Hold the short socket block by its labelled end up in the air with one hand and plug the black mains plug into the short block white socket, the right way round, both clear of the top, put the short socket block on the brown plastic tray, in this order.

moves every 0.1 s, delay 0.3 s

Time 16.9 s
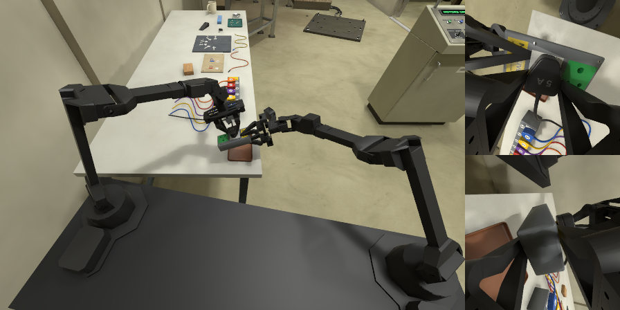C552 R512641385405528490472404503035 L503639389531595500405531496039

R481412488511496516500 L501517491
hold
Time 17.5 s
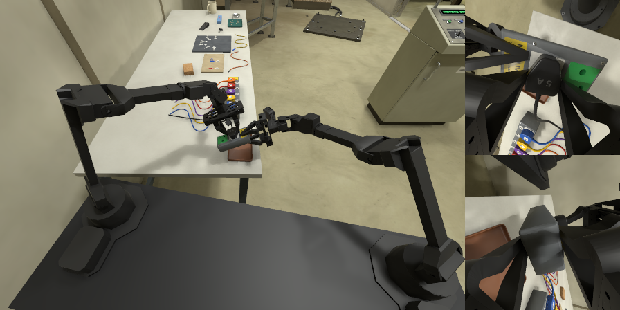C552 R511640384404527489473404502035 L503641388533594500406533495039

R491449497506500509500 L502504497500502500500
R495467500504502505500 L503495500502502498500
R499483504501503502500 L504487503503501496500
R502493505499504500500 L505482504
R505499506498504498500 L506479505503500495500
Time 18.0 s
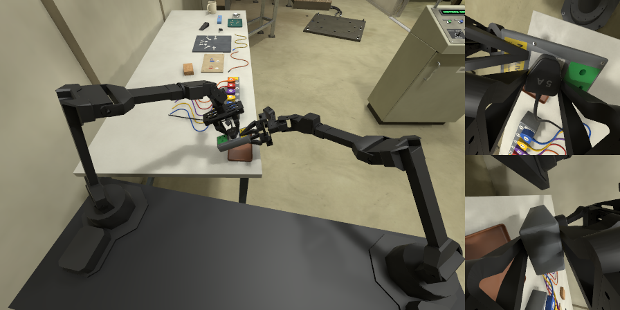C552 R511640384404527489473404502035 L502641389533594500406533496039

R504495505499503499500 L506481503
R503489504500502500500 L506483502503500496500
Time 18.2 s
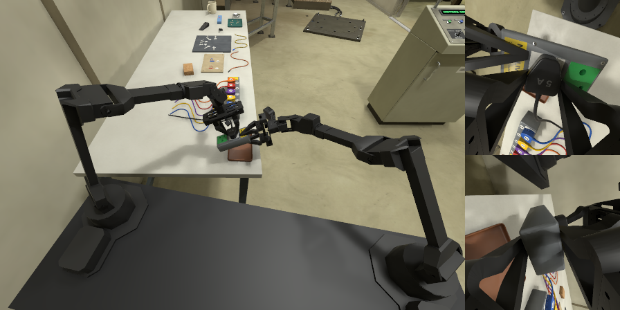C552 R511640385404527490473404502035 L502641389533594500406533496039

R502488503 L506484501
hold
